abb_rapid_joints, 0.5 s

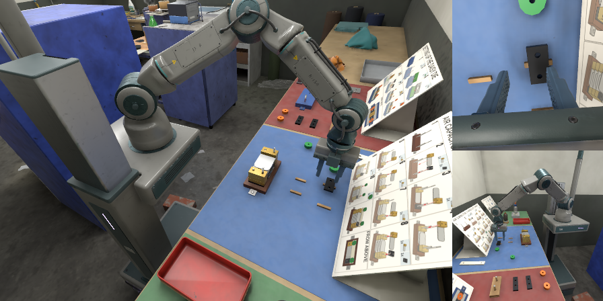R joints 56 57 -35 84 38 51 -97, 187 -579 49, -1 0 -100, -11 -99 0, 45. Torso joints 562. Base. Camera -372 -514 588, 67 35 -66, 42 -90 -5
MoveAbsJ [55.6,57.3,-35.3,84.1,38.2,51.1,-96.9], vmax, fine, tool0;
g_MoveTo 44.6;
Set_torso [562.1];
Set_base [0.0,0.0,0.0];

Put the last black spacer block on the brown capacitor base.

MoveAbsJ [57.3,59.5,-34.6,79.9,37.5,52.4,-97.8], vmax, fine, tool0;
